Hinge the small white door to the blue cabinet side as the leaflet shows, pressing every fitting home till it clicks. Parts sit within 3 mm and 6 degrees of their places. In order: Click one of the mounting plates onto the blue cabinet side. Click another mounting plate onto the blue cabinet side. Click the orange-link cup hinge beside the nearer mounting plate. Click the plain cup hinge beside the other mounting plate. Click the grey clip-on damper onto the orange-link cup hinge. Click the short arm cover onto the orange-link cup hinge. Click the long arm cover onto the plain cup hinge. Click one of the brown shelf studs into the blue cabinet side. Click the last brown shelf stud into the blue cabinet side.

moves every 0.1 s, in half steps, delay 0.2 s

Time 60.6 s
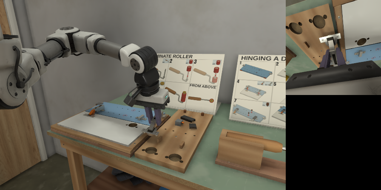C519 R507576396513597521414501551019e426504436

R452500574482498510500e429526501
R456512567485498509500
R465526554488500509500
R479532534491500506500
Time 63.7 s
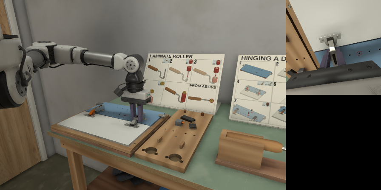C519 R491586420501600500414501551019e403516438

hold
hold
R500498500497500501523
hold
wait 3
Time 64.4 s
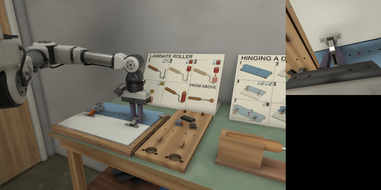C519 R491586420501600500414501551019e403516438

hold
R500502500500500500500
hold
R499492497
R499476497
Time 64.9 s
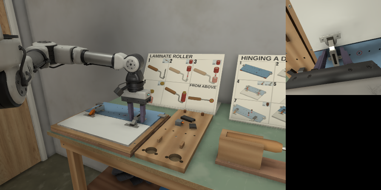C519 R491586421501600500414501551042e403516438

R510462499500490500500
R526456500500474500500
R546462498500454500500
R564476495500436500500
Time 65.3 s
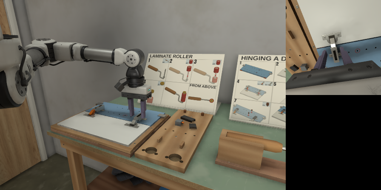C519 R493580420501600500411501546042e403513438

R574490494500424500500
R577500493500422500500
R579502494500422500500
R579502494498422499500
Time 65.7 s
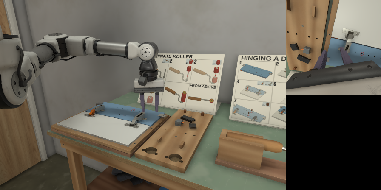C519 R507576419500600500400500499042e416509438

R577504493499420497500
R574510494501420498500
R564518495501430498500
R551526496501444498500
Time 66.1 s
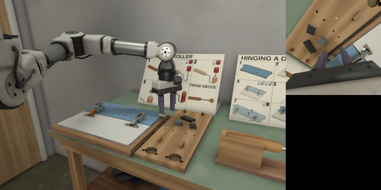C519 R523577417500600499418500443042e433508436

R534530498500464500500
R517526499500484500500
R504518500
hold
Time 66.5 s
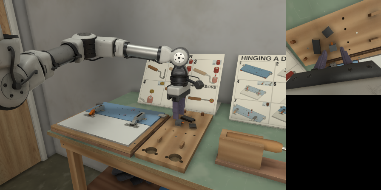C519 R533582416500600499443499418042e444510433

hold
hold
R500512500
R498522499
R498528499
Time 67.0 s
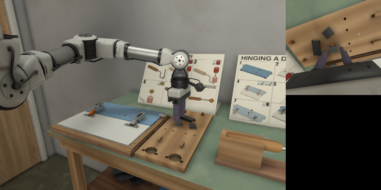C519 R533584417500600500444500417042e445511433

R500526500
R500516500
hold
hold
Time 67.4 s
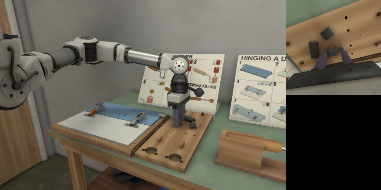C519 R533589416500600499443500418042e445514434

hold
R500500500500498500460
R500500500500498500460
R500500500500500500460
hold
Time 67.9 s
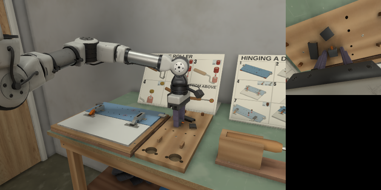C519 R533590416500600500444500417042e445514434

hold
R500500500500500500470
hold
hold
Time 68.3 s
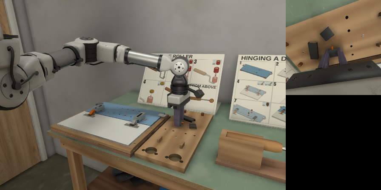C519 R533590416500600500444500417025e445514434

R499492502
R497476501
R485464505500506500500
R463458515500516500500
R439464523500526500500
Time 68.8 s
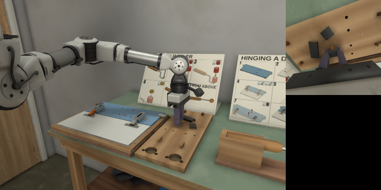C519 R533588416500600499444500417025e445513434

R419476528500536500500
R410484532499542502500
R409488533499544502500
R409492533499544502500
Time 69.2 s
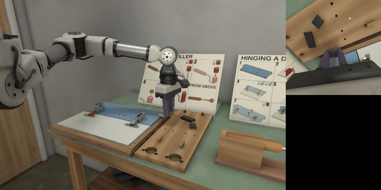C519 R521580421501600500430501429025e432508436

R409492533500544500500
R407490532500544500500
R407490532499544502500
R409492533499544502500
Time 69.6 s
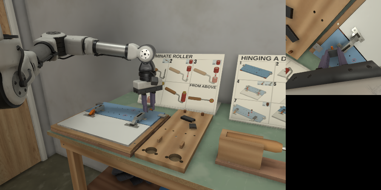C519 R501578429501600500410501456025e411508438

R409492533499544502500
R407490532500544500500
R407490532500544500500
R409492533502544501500
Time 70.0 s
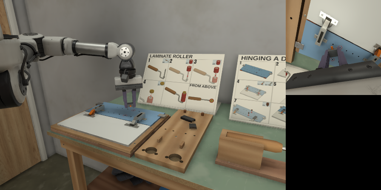C519 R481576436501600499401501488025e391508434

R409490533501544503500
R408492531499544502500
R408498531500544500500
R418508530500538500500
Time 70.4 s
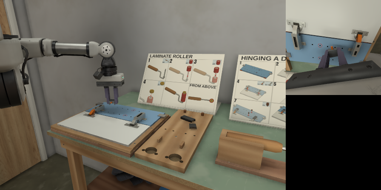C519 R462573443501600500402501521025e372509427

R439522523499530502500
R463530515499520502500
R484530507502510501500
R494520501
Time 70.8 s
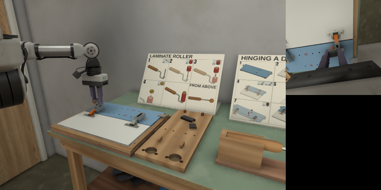C519 R445575450501600499412502547025e359513419

hold
hold
hold
hold
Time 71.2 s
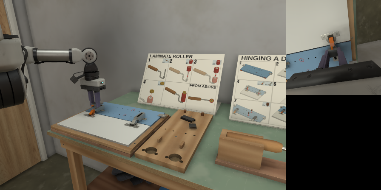C519 R443579450501600499414501551025e358515418

R502502501
R501506503
R499510502
R500512500
R501512498
R500510500
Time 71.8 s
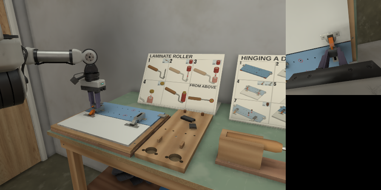C519 R443581451501600499414501551025e358516418

R500510500
R500514500
R500518500
R500524500
